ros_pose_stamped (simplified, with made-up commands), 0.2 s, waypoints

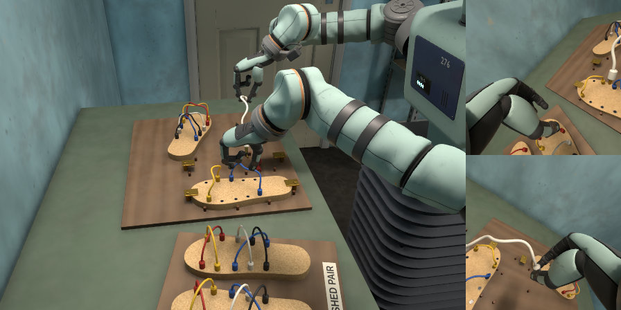R 522 -68 232, 10 12 -99, 96 -28 6, 1, tips 13 30 104, 13 49 105, 5 38 53. L 565 167 209, -8 -19 -98, -96 27 3, 15, tips 12 -20 105, 13 -58 105, 5 -37 62. Base. Camera 650 758 632, -10 -82 -56, -99 12 0
right_pose: {position: {x: 0.5225, y: -0.0685, z: 0.2324}, orientation: {x: -0.796, y: -0.600, z: -0.077, w: 0.018}}
right_gripper: {position: 0.0006}
right_thumb: {thumb_x: 0.0129, thumb_y: 0.0302, thumb_z: 0.1042}
right_index: {index_x: 0.0132, index_y: 0.0488, index_z: 0.1054}
right_middle: {middle_x: 0.0054, middle_y: 0.0379, middle_z: 0.0530}
left_pose: {position: {x: 0.5646, y: 0.1673, z: 0.2086}, orientation: {x: 0.603, y: -0.791, z: 0.052, w: 0.090}}
left_gripper: {position: 0.0148}
left_thumb: {thumb_x: 0.0125, thumb_y: -0.0200, thumb_z: 0.1047}
left_index: {index_x: 0.0130, index_y: -0.0583, index_z: 0.1054}
left_middle: {middle_x: 0.0053, middle_y: -0.0365, middle_z: 0.0621}
base: {forward: 0.0000, left: 0.0000, turn_left: 0.000}

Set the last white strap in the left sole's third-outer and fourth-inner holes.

right_pose: {position: {x: 0.5307, y: -0.0427, z: 0.2237}, orientation: {x: -0.799, y: -0.591, z: -0.104, w: 0.030}}
right_gripper: {position: 0.0000}
right_thumb: {thumb_x: 0.0147, thumb_y: 0.0432, thumb_z: 0.0993}
right_index: {index_x: 0.0152, index_y: 0.0353, index_z: 0.1004}
right_middle: {middle_x: 0.0054, middle_y: 0.0379, middle_z: 0.0529}
left_pose: {position: {x: 0.5642, y: 0.1296, z: 0.2088}, orientation: {x: 0.602, y: -0.791, z: 0.053, w: 0.090}}
left_thumb: {thumb_x: 0.0126, thumb_y: -0.0199, thumb_z: 0.1046}
left_index: {index_x: 0.0129, index_y: -0.0585, index_z: 0.1054}
left_middle: {middle_x: 0.0053, middle_y: -0.0365, middle_z: 0.0619}
base: {forward: 0.0000, left: 0.0001, turn_left: 0.000}
